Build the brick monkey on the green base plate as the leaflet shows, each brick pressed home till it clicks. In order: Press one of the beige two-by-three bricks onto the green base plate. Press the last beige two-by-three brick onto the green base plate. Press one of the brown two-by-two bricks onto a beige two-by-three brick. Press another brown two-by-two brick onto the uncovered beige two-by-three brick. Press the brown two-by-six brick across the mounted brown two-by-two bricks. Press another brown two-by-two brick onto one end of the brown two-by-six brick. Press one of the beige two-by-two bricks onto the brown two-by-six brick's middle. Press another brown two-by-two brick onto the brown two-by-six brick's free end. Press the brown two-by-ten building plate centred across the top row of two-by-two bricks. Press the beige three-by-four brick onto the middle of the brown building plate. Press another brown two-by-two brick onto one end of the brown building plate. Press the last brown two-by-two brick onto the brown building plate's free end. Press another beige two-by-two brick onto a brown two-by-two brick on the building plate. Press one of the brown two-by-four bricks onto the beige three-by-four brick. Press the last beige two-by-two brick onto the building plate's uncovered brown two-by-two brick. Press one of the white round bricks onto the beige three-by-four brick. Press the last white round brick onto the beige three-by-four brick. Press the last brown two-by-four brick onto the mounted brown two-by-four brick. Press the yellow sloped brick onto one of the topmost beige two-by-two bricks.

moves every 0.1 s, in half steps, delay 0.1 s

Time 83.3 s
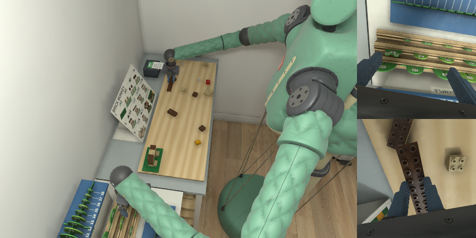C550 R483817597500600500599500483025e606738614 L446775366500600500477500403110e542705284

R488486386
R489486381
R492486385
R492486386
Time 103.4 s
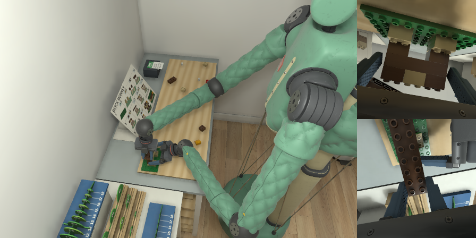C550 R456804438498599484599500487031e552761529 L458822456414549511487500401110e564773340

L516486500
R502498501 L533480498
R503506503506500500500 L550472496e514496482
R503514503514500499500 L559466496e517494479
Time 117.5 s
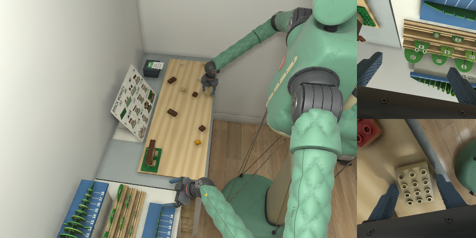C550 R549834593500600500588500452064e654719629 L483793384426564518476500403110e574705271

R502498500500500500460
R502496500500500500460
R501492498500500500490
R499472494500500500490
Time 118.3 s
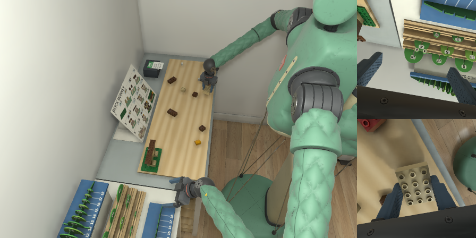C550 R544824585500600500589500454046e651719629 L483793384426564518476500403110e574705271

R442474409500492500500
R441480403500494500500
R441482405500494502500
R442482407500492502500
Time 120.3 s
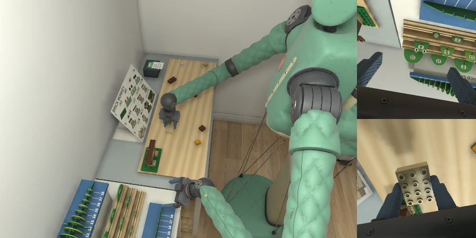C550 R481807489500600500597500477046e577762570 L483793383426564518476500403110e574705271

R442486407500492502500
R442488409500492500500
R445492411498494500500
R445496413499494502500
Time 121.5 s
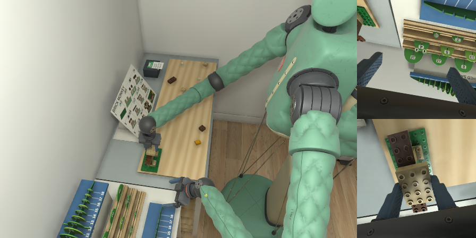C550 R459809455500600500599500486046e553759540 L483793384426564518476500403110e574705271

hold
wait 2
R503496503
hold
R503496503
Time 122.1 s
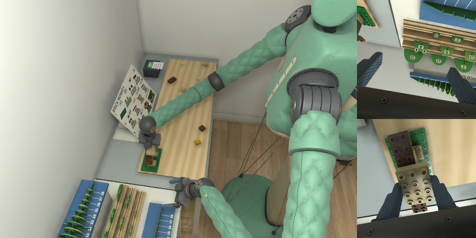C550 R459809455500600500599500486046e553759540 L483793383426564518476500403110e574705271

hold
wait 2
R500500502
R500502502
R500504500
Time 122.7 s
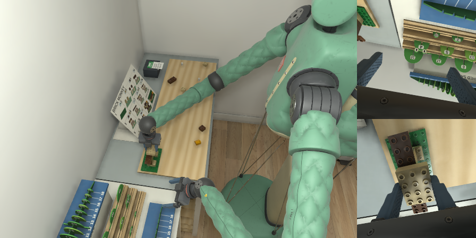C550 R459810455500600500599500486046e553759540 L483793383426564518476500403110e574705271

R502508500
R502516501
R502524501
R502526501
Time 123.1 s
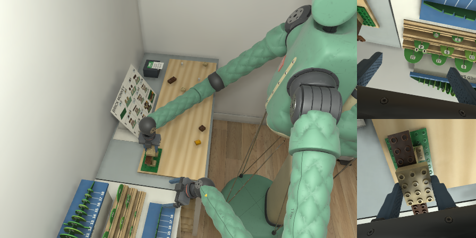C550 R459811455500600500599500486046e554759540 L483793383426564518476500403110e574705271

hold
hold
R502508501
R503498503500500500511
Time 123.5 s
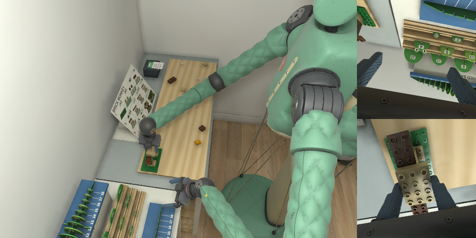C550 R459812455500600500599500486046e553760539 L483793384426564518476500403110e574705271

hold
R502496501
hold
R504488501
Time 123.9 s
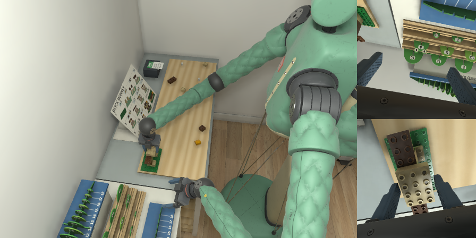C550 R459812455500600500599500486058e554760540 L483793383426564518476500403110e574705271

R505466503
R504438507500500500490
R512416524500504500500
R524414548500506500500
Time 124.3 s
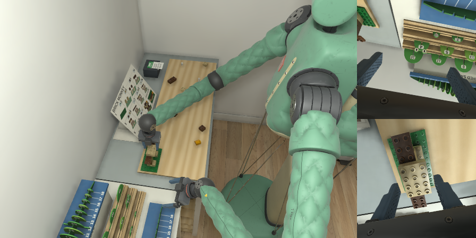C550 R460801457500600500599500485057e553758543 L483793383426564518476500403110e574705271

R540438577500508500500
R550468595500508500500
R555494606500508498500
R554502608500508500500
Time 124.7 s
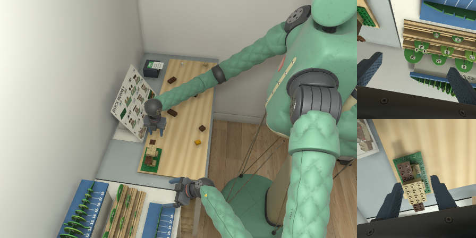C550 R469793475500600500598500479048e562759559 L483793384426564518476500403110e574705271

R553510606500508500500e563508571
R553514604500506500500e567504570
R555516604500506498500e567500570
R555516606501508498500
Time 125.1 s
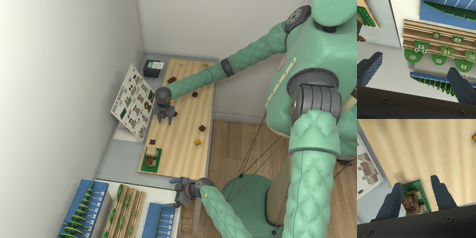C550 R480796497500600500597500474048e578760576 L483793383426564518476500403110e574705271

R553518606502508500500
R553518604500508500500
R554518608500508500500
R555518604500506500500
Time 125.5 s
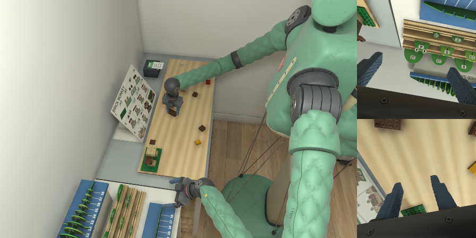C550 R491800519500600500595500469048e594757591 L483793384426564518476500403110e574705271

R553516604500506500500
R553518606500508500500
R553518606500508500500
R555518604500508500500
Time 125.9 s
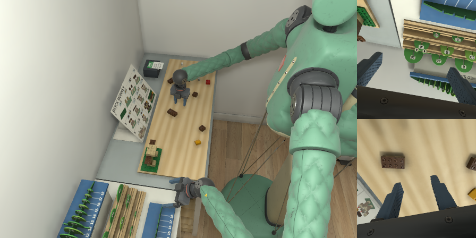C550 R502804540500600500593500464048e611750605 L483793384426564518476500403110e574705271

R553516604500508500500
R553516604500508500500
R553518606500508500500e566458543
R553518604500506500500e565458537
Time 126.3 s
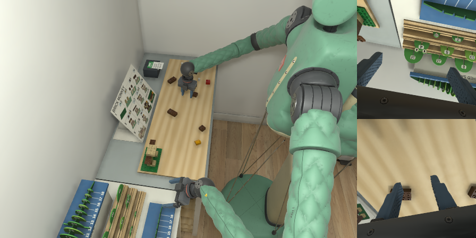C550 R513808562500600500591500459048e627740616 L483793384426564518476500403110e574705271

R555522604500506500500
R552528602500508500500
R544550586500508500500
R533568566500506500500
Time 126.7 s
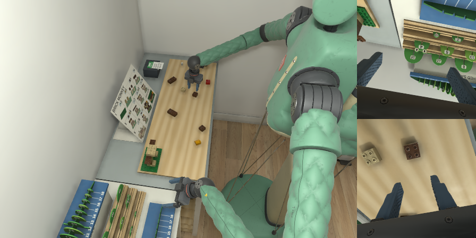C550 R523815582500600500589500454048e639731623 L483793384426564518476500403110e574705271

R521570536502506500500
R510554516
R502530501500502500500
hold
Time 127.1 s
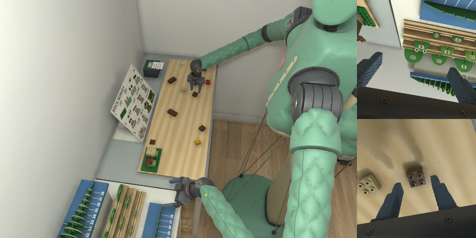C550 R526827587500600500587500451048e641733621 L483793384426564518476500403110e574705271

hold
hold
hold
hold
hold
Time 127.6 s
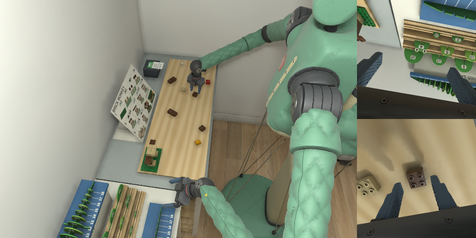C550 R525827587500600500587500451048e641734621 L483793384426564518476500403110e574705271

hold
R501498498
hold
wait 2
R502514500500498500500
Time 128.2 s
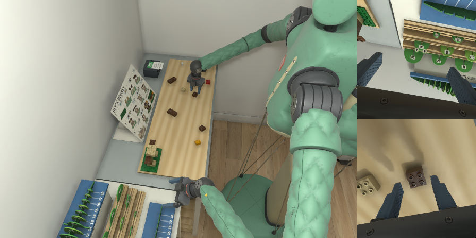C550 R525827587500600500587500451048e641734621 L483793384426564518476500403110e574705271

R502528500500496500500
R502534500500494500500
R500526500
R502516500
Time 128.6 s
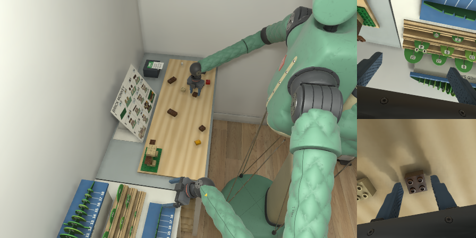C550 R525833587500600500589500454048e640736619 L483793384426564518476500403110e574705271

R502504500
hold
R502498500500498500460
R502498500500498500460
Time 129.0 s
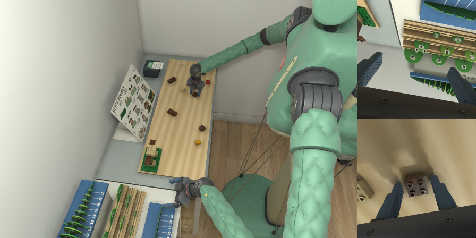C550 R525834587500600500589500455048e640737619 L483793384426564518476500403110e574705271

R502498501500500500460
R502498501500500502469
R502492500
R499470494500500500500
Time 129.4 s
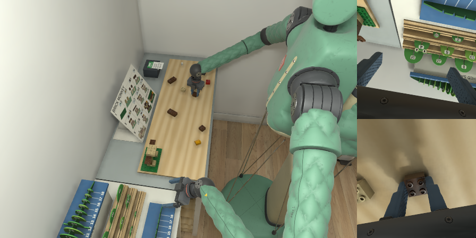C550 R525834587500600500589500455030e640736619 L483793384426564518476500403110e574705271

R492446484
R477436456500498500500
R461442427500494500500
R451456409500492500500
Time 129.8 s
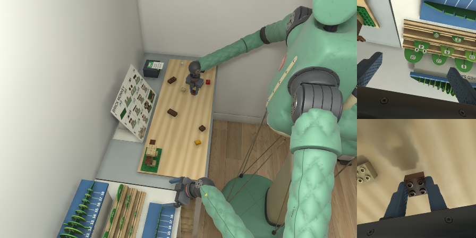C550 R521823579500600500590500456030e636737619 L483793384426564518476500403110e574705271

R447464402500492500500
R446470400500492500500
R447472402500492500500
R447472402500492500500
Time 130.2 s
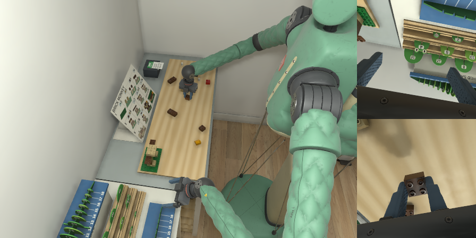C550 R509816558500600500592500462030e623746611 L483793384426564518476500403110e574705271

R449472403500492500500
R447472404500492500500
R447472402498492500500
R447472402498492500500
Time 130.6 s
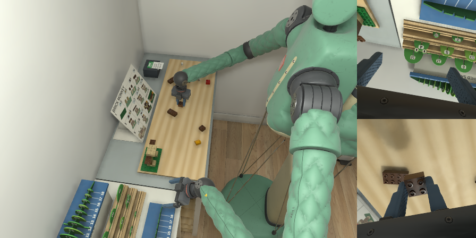C550 R497811538500600500594500467030e607753600 L483793383426564518476500403110e574705271

R447472404500492500500e420530433
R447472404500492502500e419528430
R450472405500492502500
R449472403500492500500
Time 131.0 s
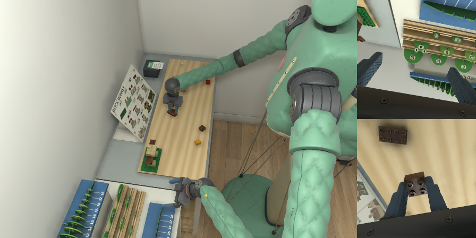C550 R486806517500600500596500473030e591758587 L483793383426564518476500403110e574705271

R447470404500492500500
R448476406498492500500
R447478402498492500500
R449484401500492500500
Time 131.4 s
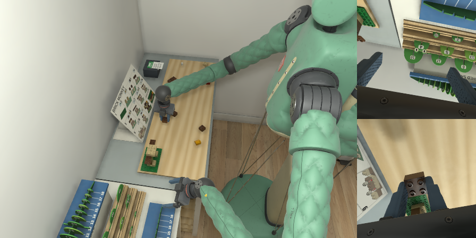C550 R474801497501600500598499478030e574760572 L483793383426564518476500403110e574705271

R447488404500492502500
R450494407500492502500
R454500415500494500500
R465508433498494500500
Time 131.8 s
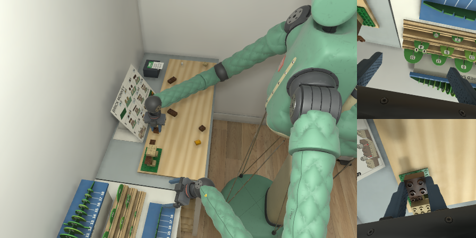C550 R463800477501600501599500484030e560759557 L483793383426564518476500403110e574705271

R477516456
R492516484499498502500
R499512496
R502506501
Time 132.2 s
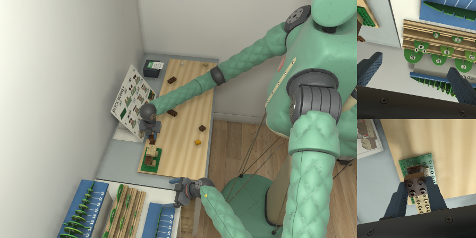C550 R459804471500600500599500486030e557759551 L483793383426564518476500403110e574705271

R502502501
hold
hold
R500512500
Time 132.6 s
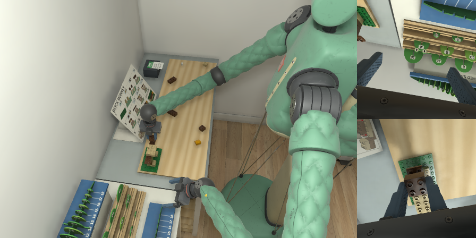C550 R459805471500600500599500486030e557759551 L483793383426564518476500403110e574705271

R500526502
R502526501
R502516501
R502510501
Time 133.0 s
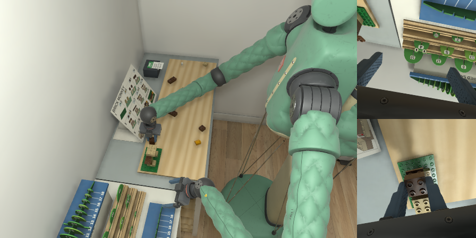C550 R459810471500600500599500486030e558760550 L483793383426564518476500403110e574705271

R502508501
R502512501
R502520501
hold
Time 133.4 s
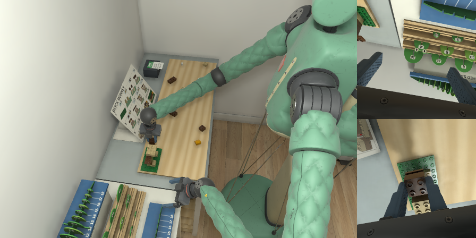C550 R459811471500600500599500486031e558760550 L483793383426564518476500403110e574705271

hold
R502520501
hold
hold
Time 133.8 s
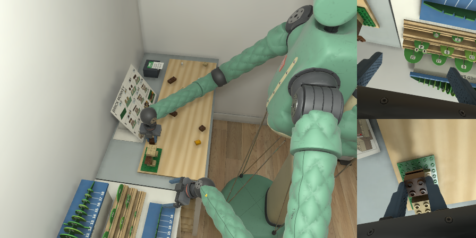C550 R459811471500600500599500486031e558760550 L483793384426564518476500403110e574705271

R502510501
R502500501
R503498503
R503498505
hold
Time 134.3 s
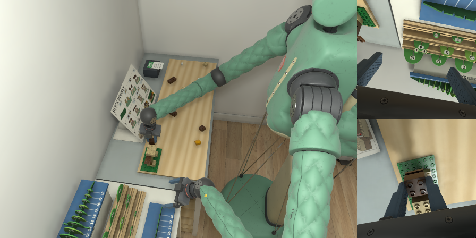C550 R459811471500600500599500486030e558760550 L482793383426564518476500403110e574705271

R505500505
R505508503
R504516501
R504516501
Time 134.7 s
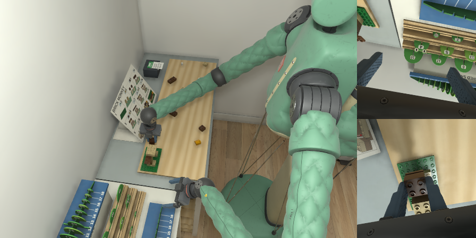C550 R459811471500600500599500486030e559760550 L483793383426564518476500403110e574705271

hold
hold
R504504501
R504498501502500500511
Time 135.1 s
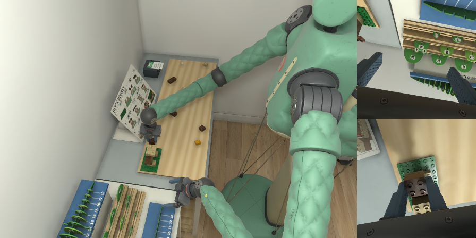C550 R459812471500600500599500486030e558760550 L483793383426564518476500403110e574705271

hold
R504498501500500500500
hold
R502490501
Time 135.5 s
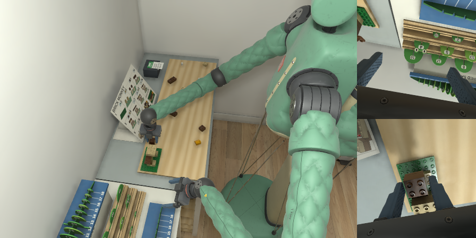C550 R459812471500600500599500486041e559760550 L483793383426564518476500403110e574705271

R502470501
R505444503500504500506
R517422510500512500500
R536414520500518500500
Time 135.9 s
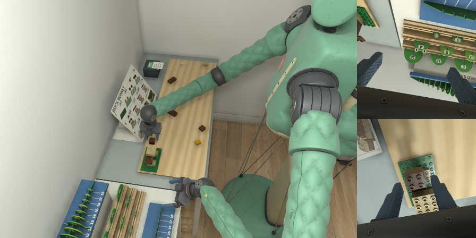C550 R460802472500600500598500482047e558759552 L483793383426564518476500403110e574705271

R562432534500520500500
R583462545500520500500
R596488552500522500500
R596502554500522500500
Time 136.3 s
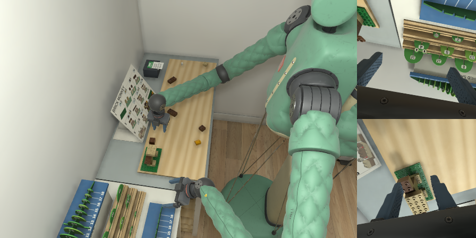C550 R475793480499600500595501468047e569762561 L483793384426564518476500403110e574705271

R598516554500522498500e588528538
R593522551500520498500
R595530551500522498500
R593532551500522500500
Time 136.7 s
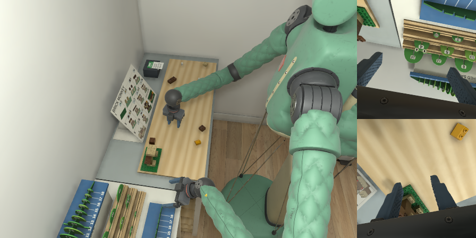C550 R495797490500600500588500453047e589768571 L483793383426564518476500403110e574705271

R595536551500522500500
R591534550500520500500
R591534550502520500500
R591536551502520500500
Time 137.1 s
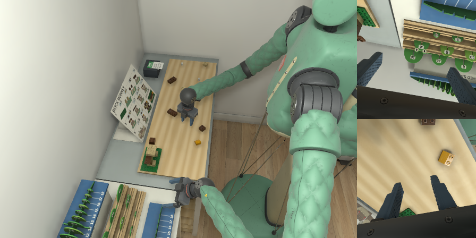C550 R514805500499600500580501440047e611769580 L483793384426564518476500403110e574705271

R588542548500522498500
R583550545500522498500
R566564535500520500500
R546574526500518500500
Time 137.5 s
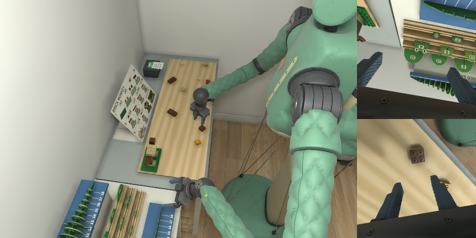C550 R530816509500600500570500429047e630768586 L483793384426564518476500403110e574705271

R524566515500514500500
R512550505500510500500
R504528501500506500500
hold
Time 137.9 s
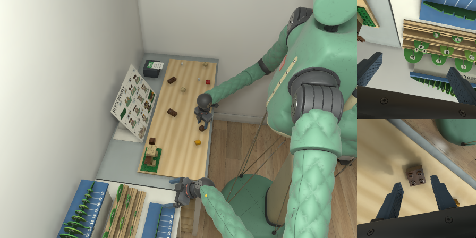C550 R533827511500600500564500423047e636769584 L483793383426564518476500403110e574705271

hold
hold
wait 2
R501498504
hold
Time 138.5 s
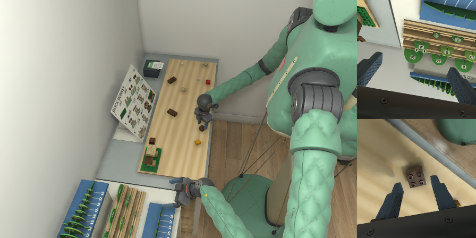C550 R534827511500600500564500423047e636769584 L483793384426564518476500403110e574705271

hold
hold
R504514501500498502500
R504528501500494502500
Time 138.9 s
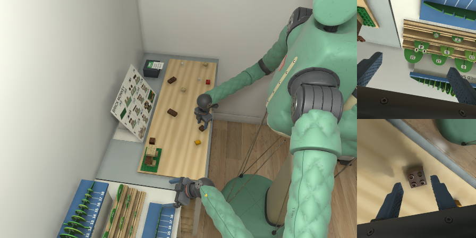C550 R533828511500600500564500424047e636769584 L483793383426564518476500403110e574705271

R502532501500494500500
R500528502500494500500
R502516500
hold
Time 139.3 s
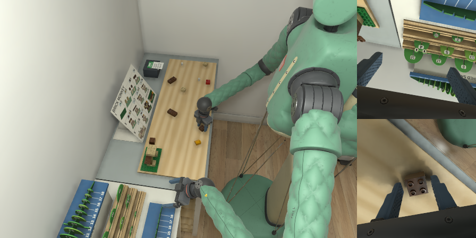C550 R534834511500600500567500426047e636769584 L483793383426564518476500403110e574705271

R502498501
R502498501500500500460
R502498501500500500460
R502498501500500500460
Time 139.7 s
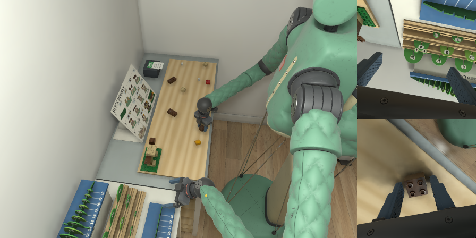C550 R534834511500600500567500426031e636769584 L483793383426564518476500403110e574705271

R500498502500500500490
R500484498500500500490
R495458495500500500490
R479438481498506500500
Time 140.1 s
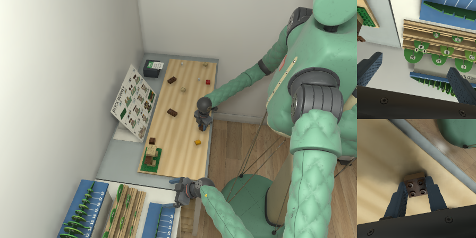C550 R533831511500600501567500426030e635769584 L483793383426564518476500403110e574705271

R455434460498516500500
R435442438500524500500
R425454430502526500500
R422462427500526500500
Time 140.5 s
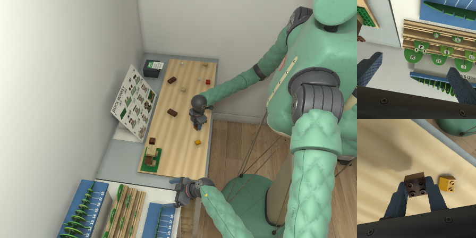C550 R521819499500600500556500417030e623775572 L483793383426564518476500403110e574705271

R422464429500526502500
R424464428500526502500
R424464428500526500500
R420462427498526500500
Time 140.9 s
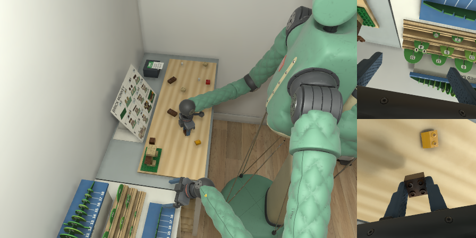C550 R504812484500600500539500408030e606780553 L483793383426564518476500403110e574705271

R423464431499526502500
R422462429500526502500
R422464429500526502500
R422466429500526500500
